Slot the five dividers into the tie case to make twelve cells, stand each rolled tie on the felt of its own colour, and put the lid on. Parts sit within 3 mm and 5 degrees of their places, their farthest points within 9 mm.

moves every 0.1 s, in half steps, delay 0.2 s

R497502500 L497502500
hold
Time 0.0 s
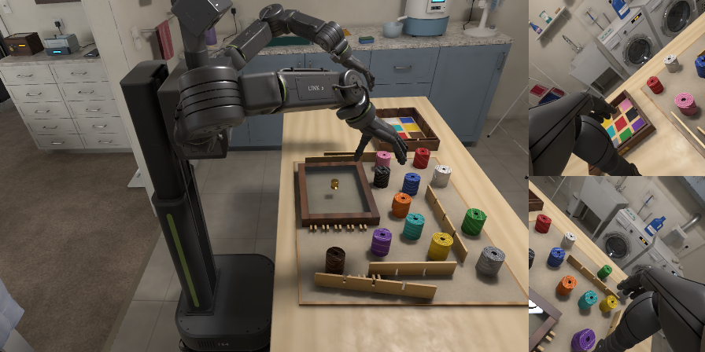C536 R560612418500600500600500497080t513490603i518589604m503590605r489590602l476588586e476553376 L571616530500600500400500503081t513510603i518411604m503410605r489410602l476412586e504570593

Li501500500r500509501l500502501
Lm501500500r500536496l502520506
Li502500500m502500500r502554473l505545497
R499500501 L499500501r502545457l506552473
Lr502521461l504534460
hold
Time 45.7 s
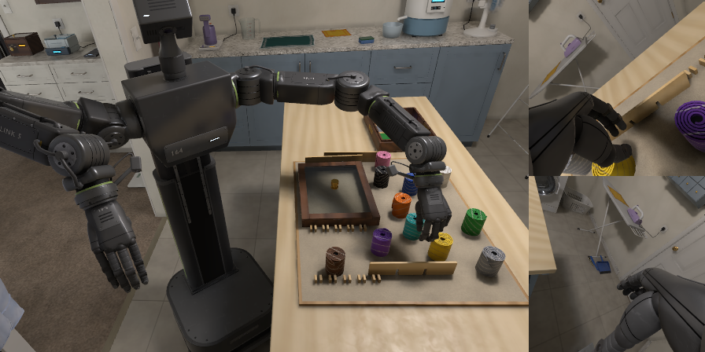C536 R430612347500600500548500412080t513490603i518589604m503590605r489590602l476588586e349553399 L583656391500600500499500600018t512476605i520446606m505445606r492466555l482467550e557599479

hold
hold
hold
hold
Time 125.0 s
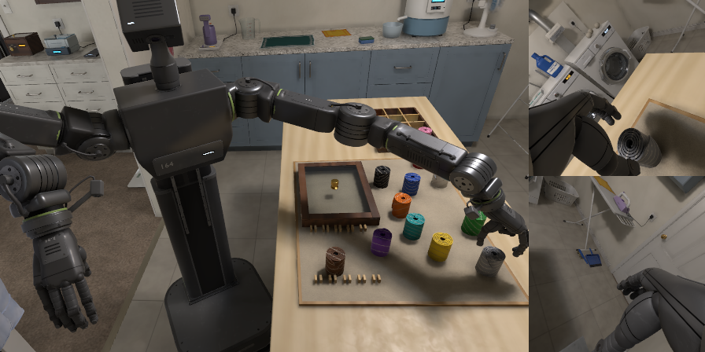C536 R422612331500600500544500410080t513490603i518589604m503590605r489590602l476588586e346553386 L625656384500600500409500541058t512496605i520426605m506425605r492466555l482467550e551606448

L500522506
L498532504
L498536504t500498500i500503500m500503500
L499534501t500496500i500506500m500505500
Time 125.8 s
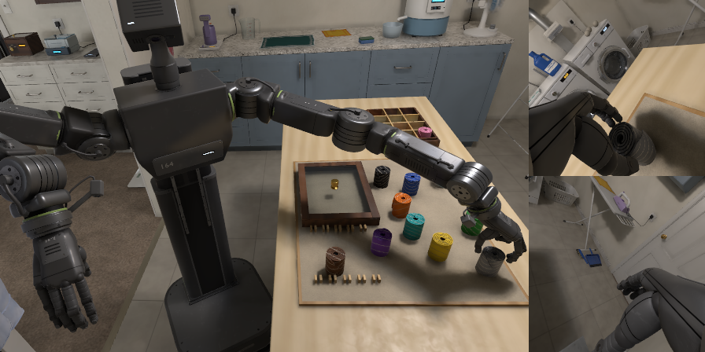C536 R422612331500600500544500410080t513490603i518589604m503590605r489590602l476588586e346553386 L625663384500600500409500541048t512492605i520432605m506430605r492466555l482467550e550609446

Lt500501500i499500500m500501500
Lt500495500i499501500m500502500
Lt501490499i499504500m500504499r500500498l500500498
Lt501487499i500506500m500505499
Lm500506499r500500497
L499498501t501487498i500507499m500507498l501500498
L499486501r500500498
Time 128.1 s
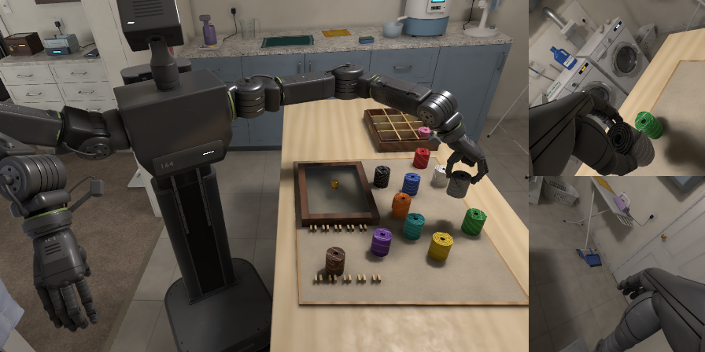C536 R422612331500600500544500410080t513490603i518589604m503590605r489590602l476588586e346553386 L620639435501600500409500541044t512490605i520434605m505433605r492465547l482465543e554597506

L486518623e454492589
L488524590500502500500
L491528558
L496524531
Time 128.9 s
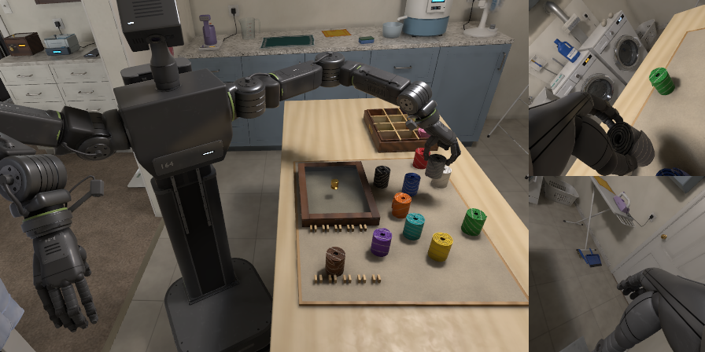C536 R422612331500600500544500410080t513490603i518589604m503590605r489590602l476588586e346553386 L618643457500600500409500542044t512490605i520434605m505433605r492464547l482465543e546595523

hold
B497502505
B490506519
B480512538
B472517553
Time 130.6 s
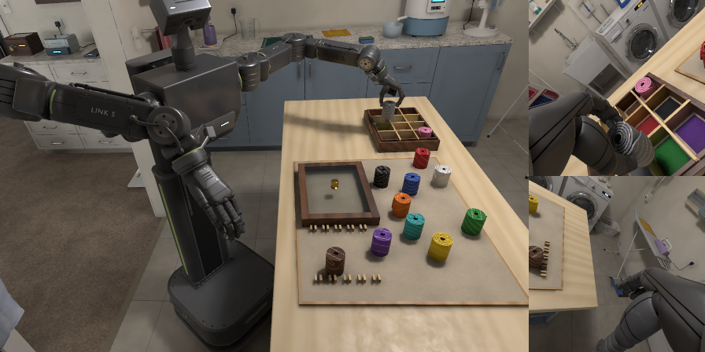C536 R477611375500600499574500433080t513490603i518589604m503590605r489590602l476588586e386553396 L610644566500600500400500505044t512490605i520434605m505433605r492464547l482465543e519595598

hold
hold
hold
hold
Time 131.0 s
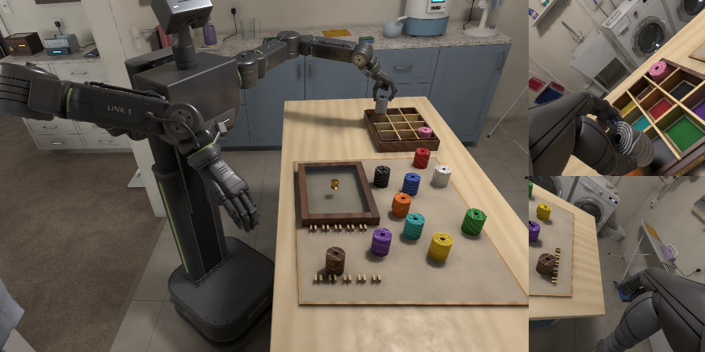C536 R479612376500600500576500434080t513490603i518589604m503590605r489590602l476588586e387553397 L609643569500600500400500503044t512490605i520434605m505433605r492464547l482465543e517595601

hold
hold
hold
L500516500
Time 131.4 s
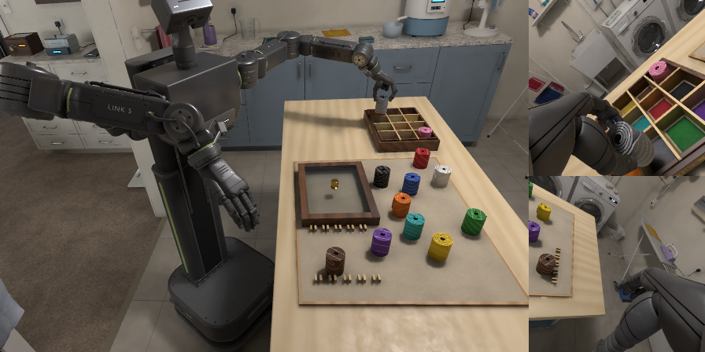C536 R479612376500600500576500435080t513490603i518589604m503590605r489590602l476588586e388553397 L609644570500600500400500503044t512490605i520434605m505433605r492464547l482465543e517595601

L501536499
L503562497
L503580497
L501584499
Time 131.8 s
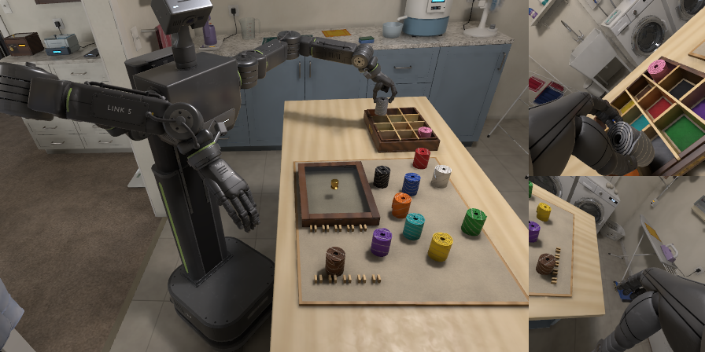C536 R479612376500600500576500435080t513490603i518589604m503590605r489590602l476588586e388553397 L609647569500600500400500503044t512490605i520434605m505433605r492464547l482465543e518595601

L500580500
L499564501
L497548500t500490499i500505499m501505499
L497530500t500497500i500502500m500502500
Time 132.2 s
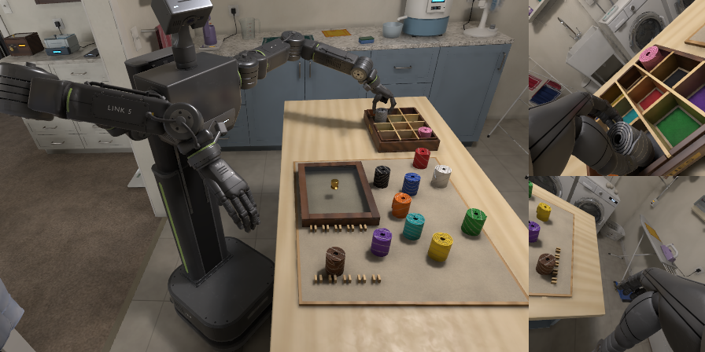C536 R479612376500600500576500435080t513490603i518589604m503590605r489590602l476588586e388553397 L610658569500600500400500503044t512490605i520434605m505433605r492464547l482465543e520595600

L497518500t500501500i500499500m500499500
Lt500501500i500498500
Lt500501500i500498500m500498500
Lt500502500i500497500m500497500
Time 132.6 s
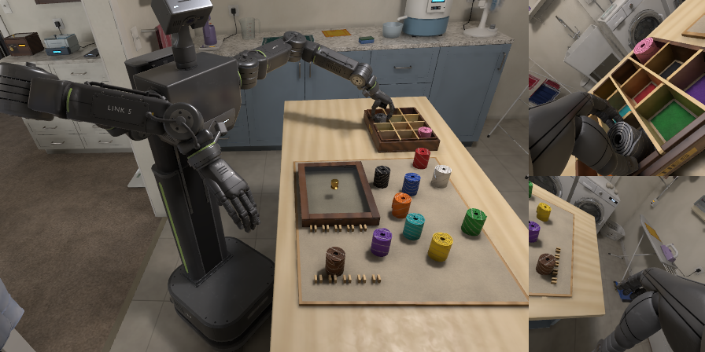C536 R479612376500600500576500435080t513490603i518589604m503590605r489590602l476588586e388553397 L610663569500600500400500503047t512492605i520433605m505432605r492464547l482465543e521596599

Lt500504500i500496500m500496500
Lt500503500i500496500r500500501l500500501
Lt501501500r500501503l500501503
L500498500r500502507l500502505
L499484499l500501503
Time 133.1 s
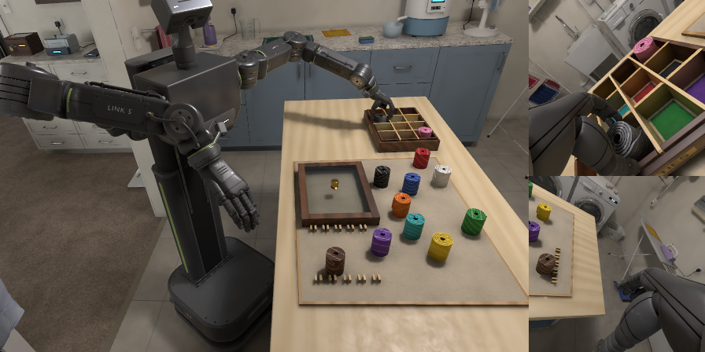C536 R479612376500600500576500435080t513490603i518589604m503590605r489590602l476588586e388553397 L610664569500600500400500503054t512495605i520428605m505428605r492464547l482465543e521596599

L497466494r500500503l501502503
L494446473500502500500r500500503l501501503
L491434446500506500500m500499500r500500502
L484438409500510500500
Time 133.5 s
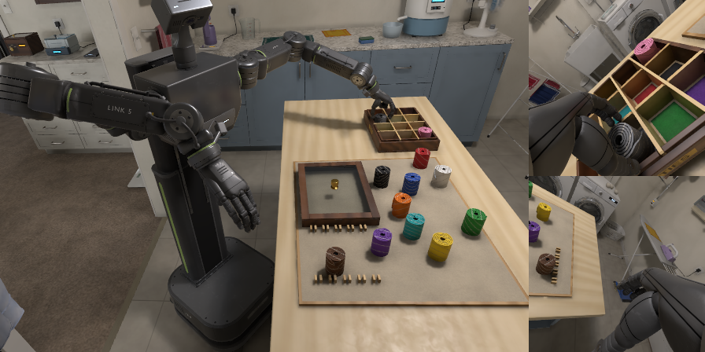C536 R479612376500600500576500435080t513490603i518589604m503590605r489590602l476588586e388553397 L610661569500600500400500503054t513495605i520428605m505428605r492466553l482467548e520596599

L480452379500514500500
L478470359500516500500
L477486349500516500500i500499500
L476496345500516500500
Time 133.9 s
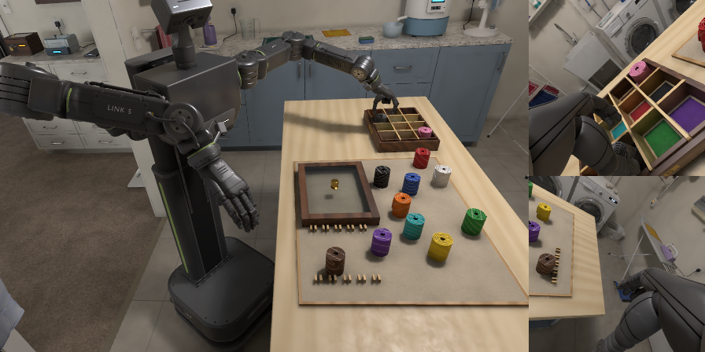C536 R479612376500600500576500435080t513490603i518589604m503590605r489590602l476588586e388553397 L608652555500600500400500508055t513495605i520428605m505427605r492466555l482468550e523596597

L475500343500516500500
L473500342499518499500
L473500342499518499500
L472502343497518500500e562514426
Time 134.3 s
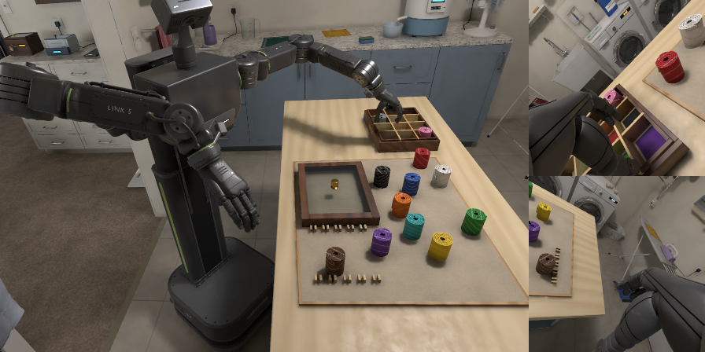C536 R479612376500600500576500435080t513490603i518589604m503590605r489590602l476588586e388553397 L604651532500600501401500516055t513495605i520427605m505427605r492466555l482468550e531598590

L469502343499518501500e563512415
L468500345500516500500e560508409
L463500346500516500500m500499500
L460500346500516500500
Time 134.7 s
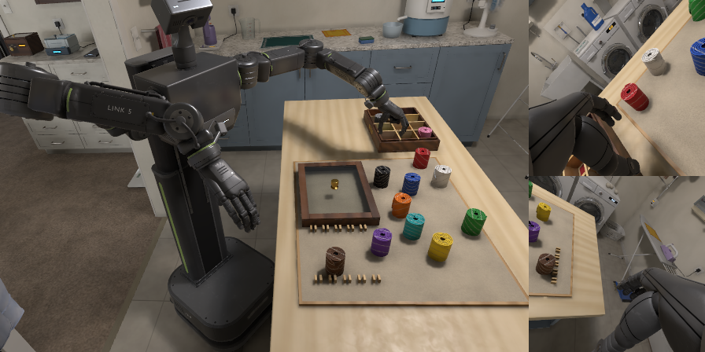C536 R479612376500600500576500435080t513490603i518589604m503590605r489590602l476588586e388553397 L600651509500600500403500525055t513495605i520427605m505427605r492466555l482468550e540600578

L459500347500518500500
L456500347499518499500
L455500348499518499500t500501500i500499500
L452502348499518499500e528508384
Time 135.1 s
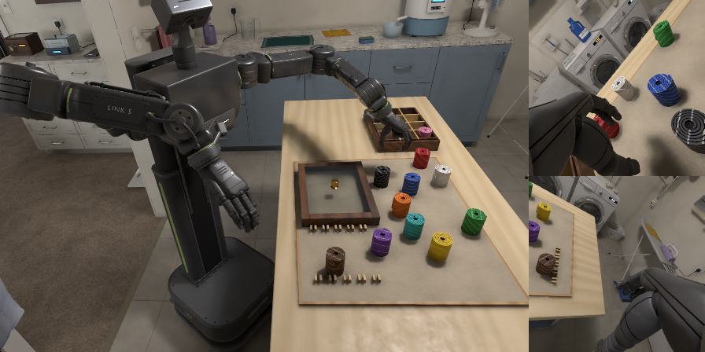C536 R479612376500600500576500435080t513490603i518589604m503590605r489590602l476588586e388553397 L596651488500600501405500532055t513495605i520427605m505426605r492466555l482468550e546601566

L448502349500516500500e521506379
L446502351500516500500e514502377
L443500351500516500500e508502370
L442500352497518500500e499504373
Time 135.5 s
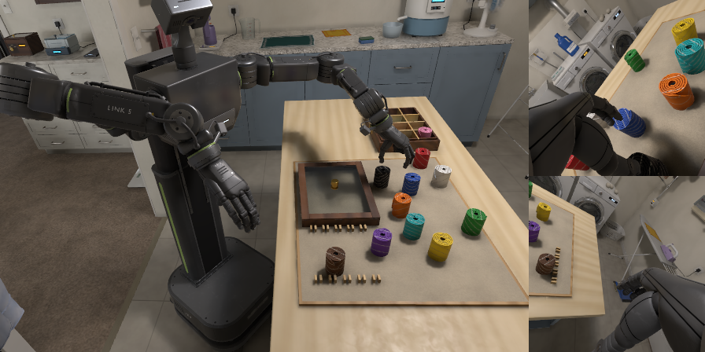C536 R479612376500600500576500434080t513490603i518589604m503590605r489590602l476588586e388553397 L588651462500600501409500542056t512495605i520426605m505426605r492466555l482468550e552603544

L440500353497518500500e491506372
L440500353499518499500e482500369
L439502355499516499500
L438504353499516499500
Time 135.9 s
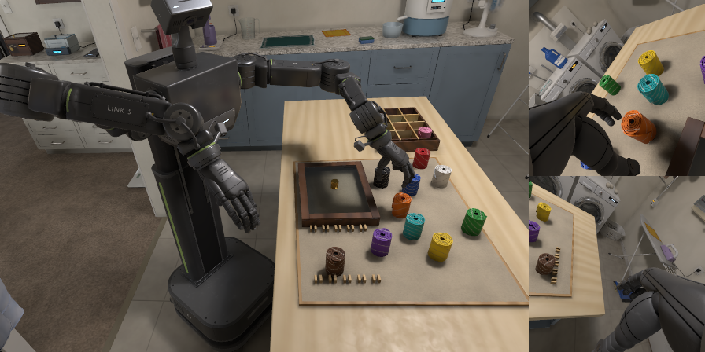C536 R479612376500600500576500434080t513490603i518589604m503590605r489590602l476588586e387553397 L580651440500600501413500550056t512495605i520426605m505426605r492466555l482468550e551604525

L439506355499514499500
L444510366499514499500
L449518383499514499500i500499500m500499500
L462526415499514499500
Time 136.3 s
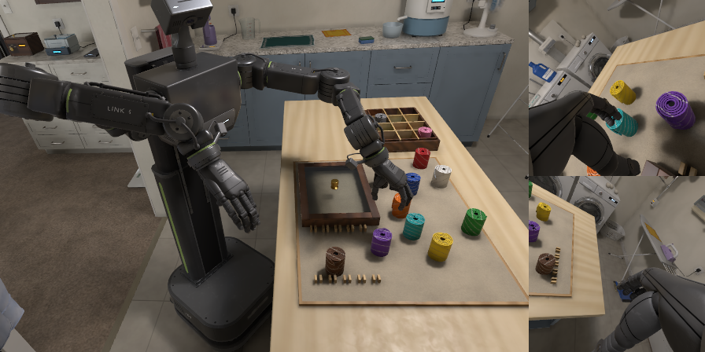C536 R479612376500600500576500435080t513490603i518589604m503590605r489590602l476588586e387553397 L571651417500600501418500557057t512495605i520426605m505426605r492466555l482468550e545605504

L475530444497512500500
L488524473
hold
hold
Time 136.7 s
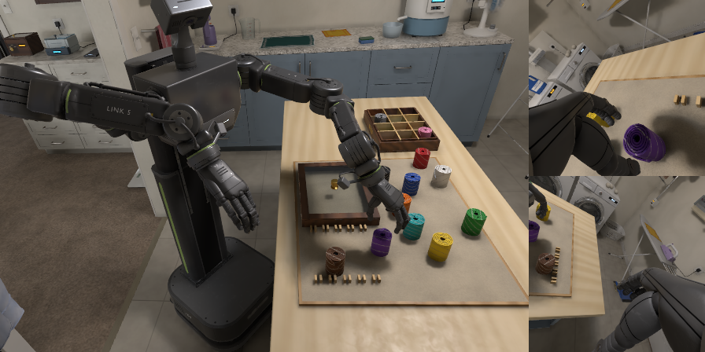C536 R479612376500600500576500435080t513490603i518589604m503590605r489590602l476588586e387553397 L565655404500600501422500562057t512495605i520425605m505425605r492466555l482468550e539607494

L500504503500500500500
L500502503
hold
hold
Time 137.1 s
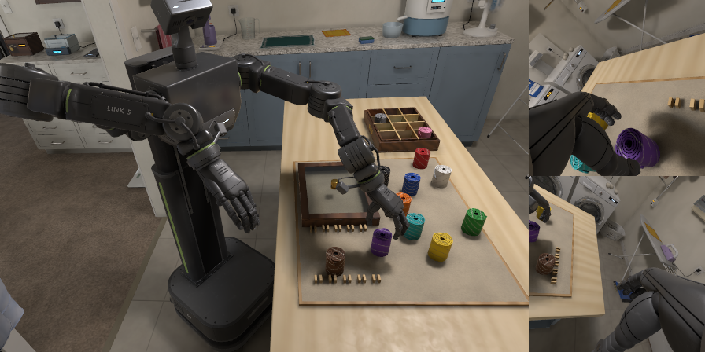C536 R479612376500600500576500435080t513490603i518589604m503590605r489590602l476588586e387553397 L565656403500600500422500563057t512495605i520425605m505425605r492466555l482468550e538607494

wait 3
L500502503
hold
hold
L500512506
L501522507
L501530507
L501534507t500498500i500503500m500503500e499510501
L501532504t500495500i500505500m500505500e497508500
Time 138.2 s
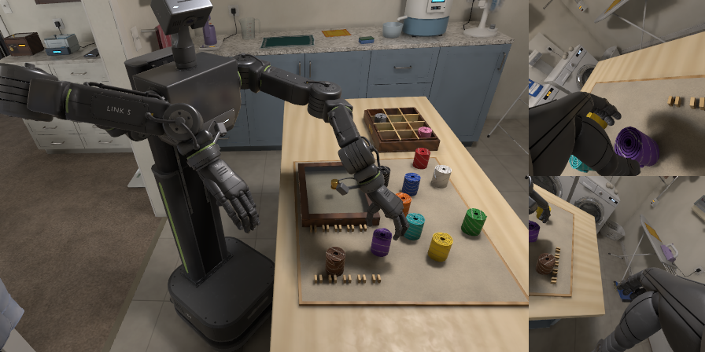C536 R479612376500600500576500435080t513490603i518589604m503590605r489590602l476588586e387553397 L565657403500600500422500563057t512495605i520425605m505425605r492466555l482468550e538608494

L500528503i500505500m500505500
Lt500496500i500505500m500505500
Lt500496500i500505500m500505500
Lt500496500i500505500m500505500
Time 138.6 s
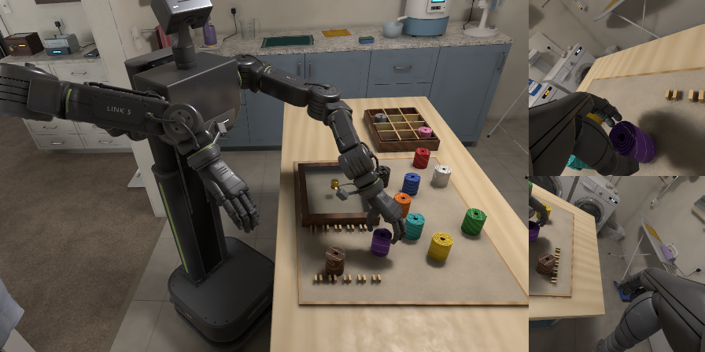C536 R479612376500600500576500435080t513490603i518589604m503590605r489590602l476588586e387553397 L565662404500600500422500563049t513491605i520430605m505430605r492466555l482468550e538610494

Lt500499500i500501500m500501500
Lt500494500i499502500m500502500
Lt501489499i499504500m500504499r500500498l500500498
Lt501487499i499505500m500505499
Lm500506499r500500497l501500498
L500500503t501487499i500507499m500507499l501500498
L500486503r500500498
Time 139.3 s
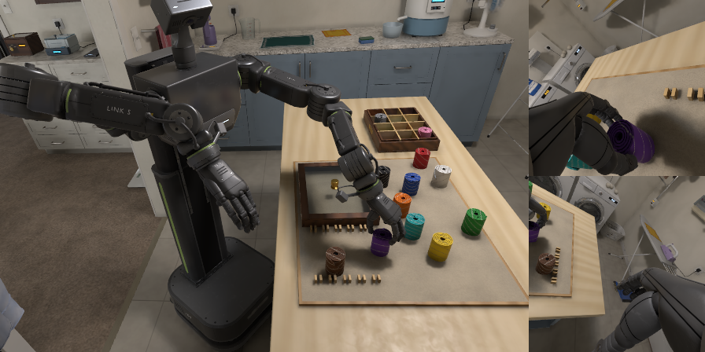C536 R479612376500600500576500435080t513490603i518589604m503590605r489590602l476588586e387553397 L565663404500600500422500563044t513489605i520433606m505432605r492466553l482468548e538610494

L500468503r500500498l500500498
L501438510
L506412524r500500498l500500498
L515400552
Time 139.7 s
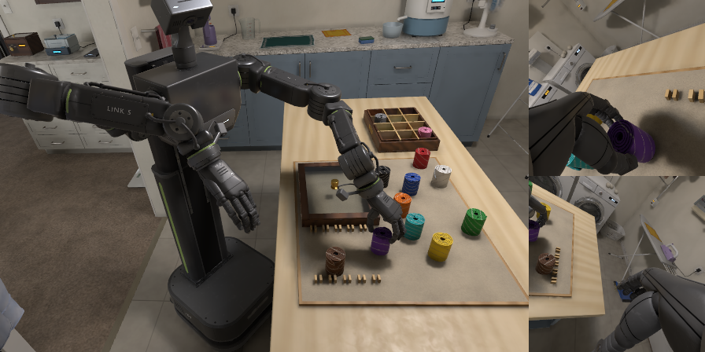C536 R479612376500600500576500435080t513490603i518589604m503590605r489590602l476588586e387553397 L565659404500600500422500563044t513490605i521433605m505433605r492466551l483467546e539609494

L525402583r499500498l500499499e549450580
L534424613e555462610
L542448633e553472628
L546474646i499506499r500499499l500499499e546486640
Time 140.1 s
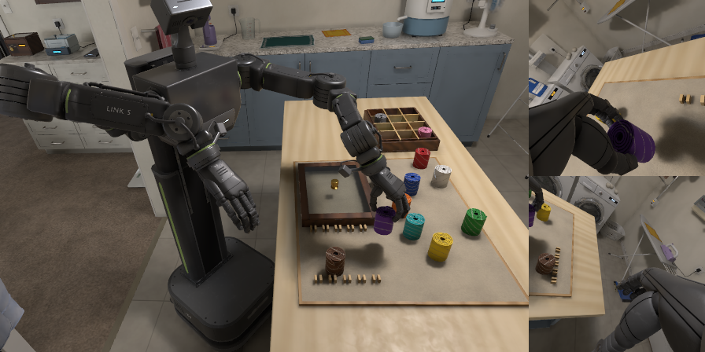C536 R479612376500600500576500435080t513490603i518589604m503590605r489590602l476588586e387553397 L568645413501600500422501563044t513490605i521433605m505433605r492466549l482467544e545602504

L547488650e536492644
L547498653e526494645
L547500653
L547500653t500487498r500499499l500499499
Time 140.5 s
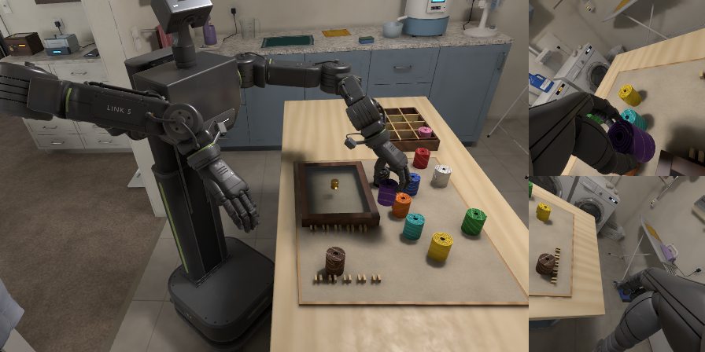C536 R479612376500600500576500435080t513490603i518589604m503590605r489590602l476588586e387553397 L575642435501600500422501563044t513490605i520433605m505433605r492465548l482466543e552600526

L547500653
L548502655
L548502655
L547502653e468492628
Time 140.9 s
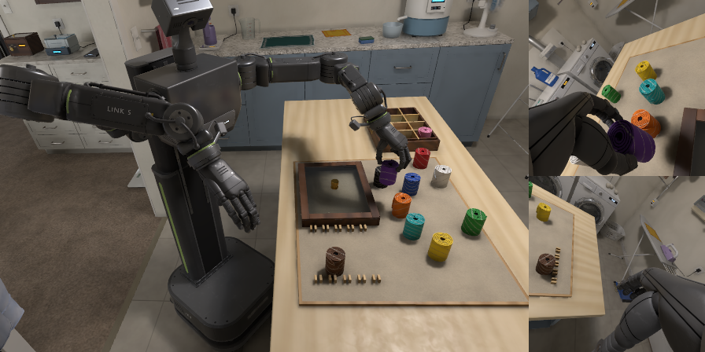C536 R479612376500600500576500435080t513490603i518589604m503590605r489590602l476588586e387554397 L583641457501600500422501563044t512490605i520433605m505433605r492465547l482465542e552600547

L547502653e462490620
L545502652e456488614
L545502652e452488607
L547500650
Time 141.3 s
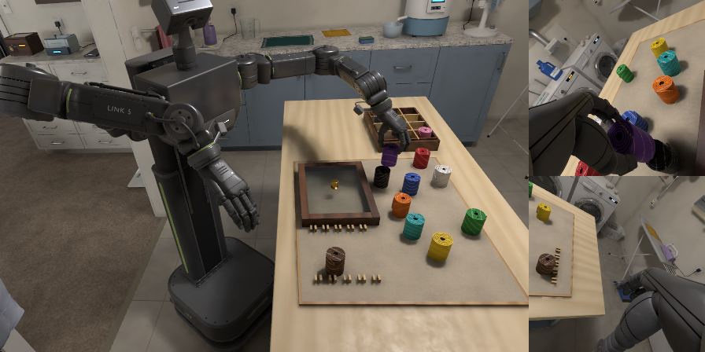C536 R479612376500600500576500435080t513490603i518589604m503590605r489590602l476588586e387553397 L589642477500600500422500563044t512490605i520433605m505433605r492465547l482465542e548600562

L547500650
L547500650
L547500650
L545502652
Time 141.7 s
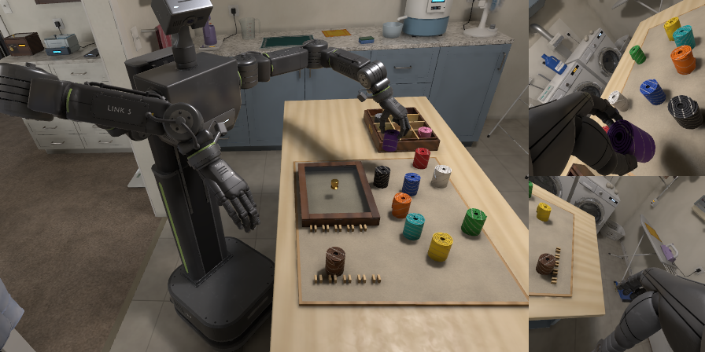C536 R479612376500600500576500435080t513490603i518589604m503590605r489590602l476588586e387553397 L597642500500600500422500563044t512490605i520433605m505433605r492465547l482465542e541598577

L545504649
L543510637
L537516622t502487499r500499500
L528524592
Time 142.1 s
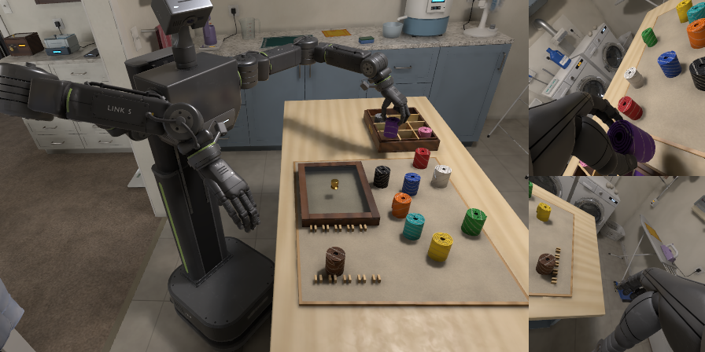C536 R479612376500600500576500435080t513490603i518589604m503590605r489590602l476588586e387553397 L604642522500600500422500563044t512490605i520433605m505433605r492465547l482465542e533597588

L518528560
L509524533
hold
hold
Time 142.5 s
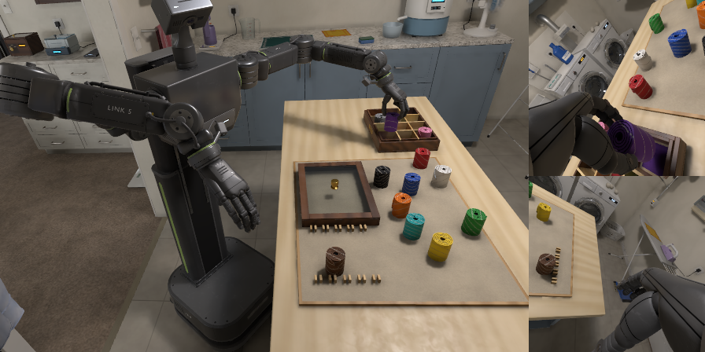C536 R479612376500600500576500435080t513490603i518589604m503590605r489590602l476588586e387553397 L608645536500600500422500563044t513490605i520433605m505433605r492464547l482465542e529597592

hold
hold
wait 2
L497500500500502500500
L496500498
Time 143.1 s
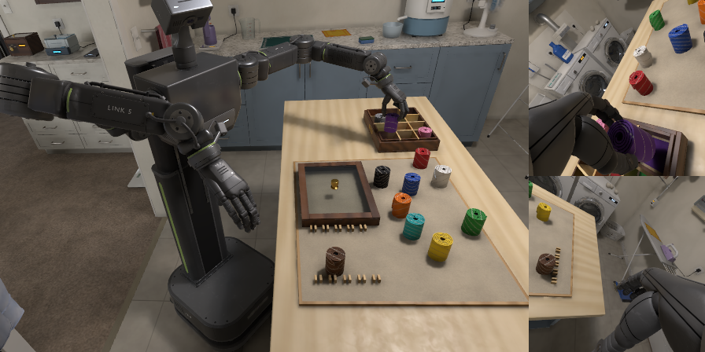C536 R479612376500600500576500435080t513490603i518589604m503590605r489590602l476588586e388553397 L609647537500600500422500563044t513490605i520433605m505433605r492464547l482465542e529597592

hold
Lt500487498
hold
hold
L500514500
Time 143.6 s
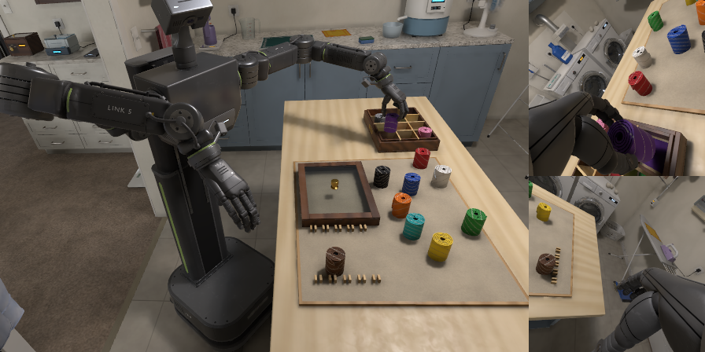C536 R479612376500600500576500435080t513490603i518589604m503590605r489590602l476588586e388553397 L609647537500600500423500564044t513490605i520433605m505433605r492464547l482465542e529597592

L500530500
L500554500
L500570500
L499572501
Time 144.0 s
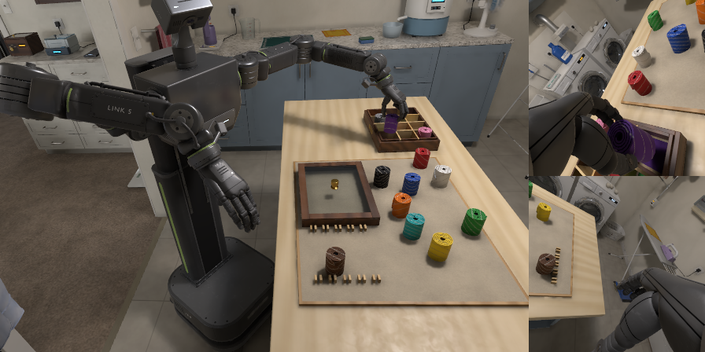C536 R479612376500600500576500435080t513490603i518589604m503590605r489590602l476588586e388553397 L609649537500600500423500564044t513490604i520433605m505433605r492464547l482465542e529597592

L499566501
L497552503
L497540500t500490499i499505500m500505499
L497526500t500497500i500502500m500502500
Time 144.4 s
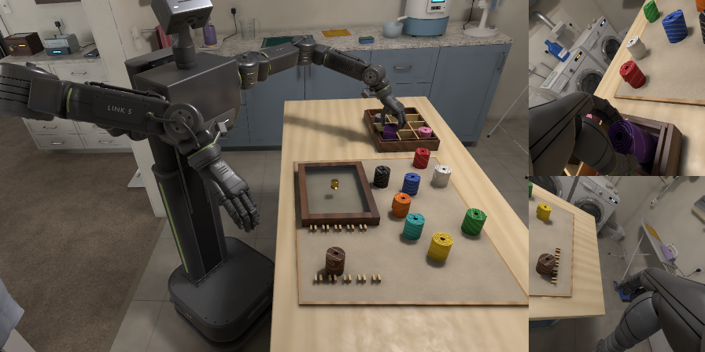C536 R479612376500600500576500435080t513490603i518589604m503590605r489590602l476588586e388553397 L609659537500600500423500564044t513489604i520433605m505433605r492464547l482465542e531599590

L497516500t500501500i500499500m500499500
Lt500501500i500499500m500499500
Lt500501500i500498500m500498500
L499502501t500502500i500497500m500497500
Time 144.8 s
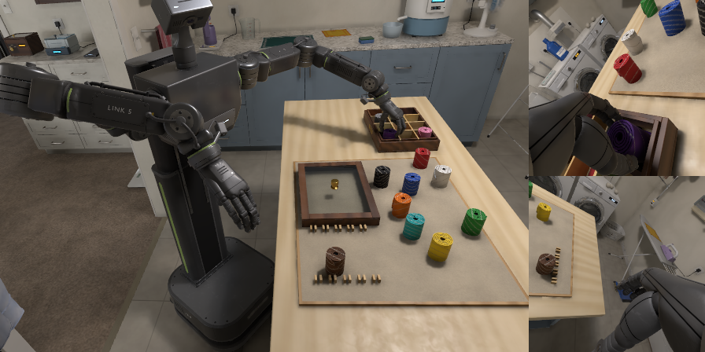C536 R479612376500600500576500435080t513490603i518589604m503590605r489590602l476588586e388553397 L609663536500600500423500564046t513491605i521432605m505432606r492464547l482465542e531599590

Lt500504500i500496500m500496500
Lt500503500r500501501l500501501
Lr500500502l500500502
L497498500r500500503l500501503
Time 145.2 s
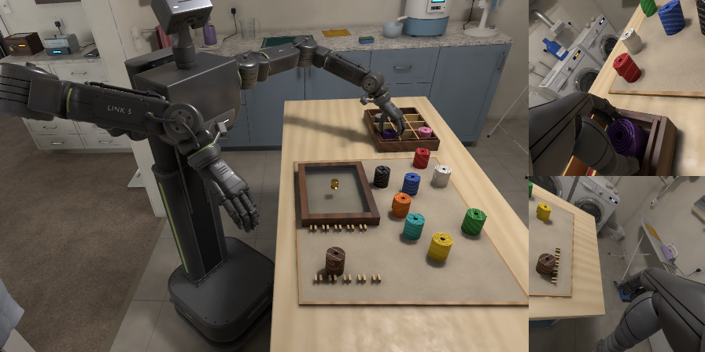C536 R479612376500600500576500435080t513490603i518589604m503590605r489590602l476588586e388553397 L609664537500600500423500564052t513494605i521429605m505429605r492464547l482465542e531599590

L499484499r500501503l501501505
L497468494t500499500r500501502
L492446474i499500500r500502504l500500503
L488434449i499499500l500500501
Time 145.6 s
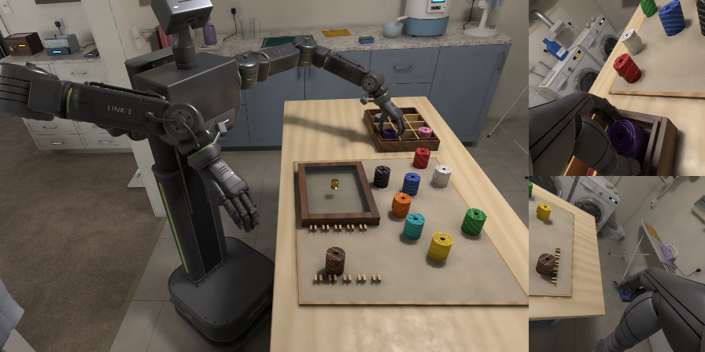C536 R479612376500600500576500435080t513490603i518589604m503590605r489590602l476588586e388553397 L609663536500600500423500564055t513495605i521428605m505428605r492465551l482466546e531599590

L481438412l500500501
L475452382t500501500m500499500r500500502l500500501
L471470360
L467484350e550508440
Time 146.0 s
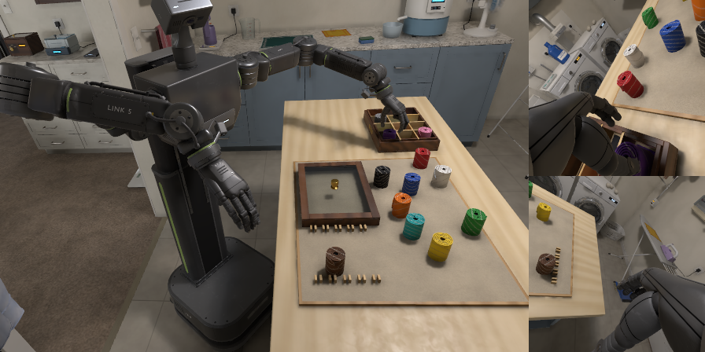C536 R479612376500600500576500435080t513490603i518589604m503590605r489590602l476588586e388553397 L607654528500600500423500564054t513494605i520427605m505428605r492466554l482466549e531598590

L466494346l501501501e554508426
L466498346e555508416
L466500346e554504409
L466500346i500499500e552506400
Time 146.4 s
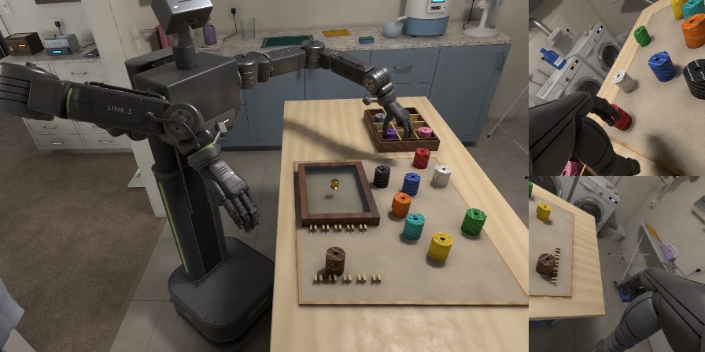C536 R479612376500600500576500435080t513490603i518589604m503590605r489590602l476588586e388553397 L602651503500600501423500564055t513495605i520427605m505427605r492466555l482467550e540600578

L466500346
L466500343m500499500
L466500343
L465500344
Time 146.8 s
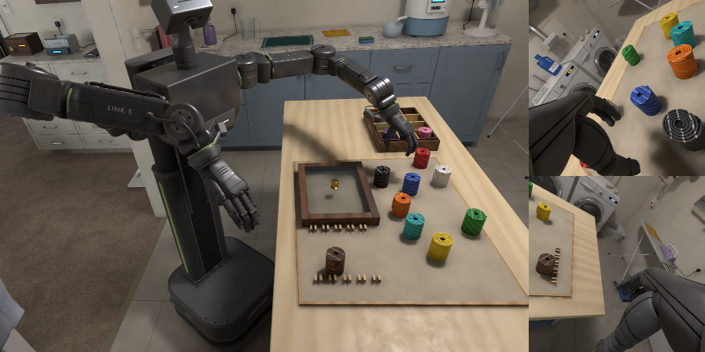C536 R479612376500600500576500435080t513490603i518589604m503590605r489590602l476588586e388553397 L598651483500600501423500564056t513495605i520426605m505427605r492466555l483467550e546601567

L466502346499498499500
L466506349t500501500
L468512360e506508369
L472518376e499506381
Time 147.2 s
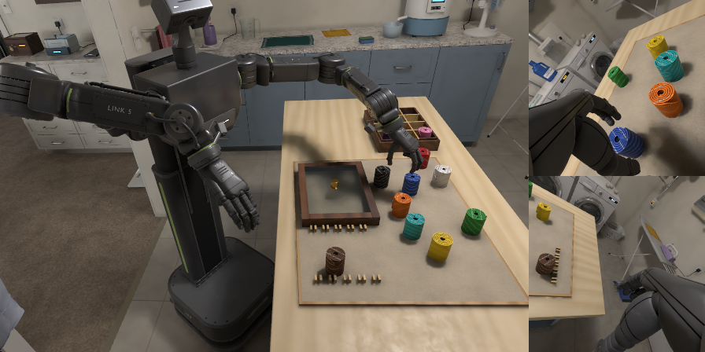C536 R479612376500600500576500435080t513490603i518589604m503590605r489590602l476588586e387553397 L593651459500600501423500563056t513495605i520426605m505426605r492466555l483467550e551603548

L478524409
L485528440
L491524470
hold
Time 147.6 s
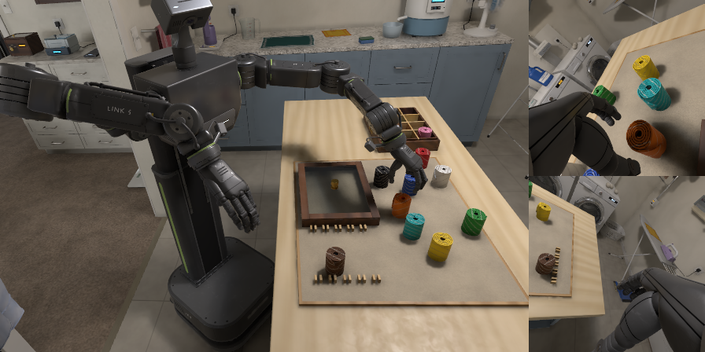C536 R479612376500600500576500435080t513490603i518589604m503590605r489590602l476588586e387553397 L589653441500600501422500563057t513496605i520426605m505426605r492466555l483467550e552604530

hold
hold
hold
L501512501
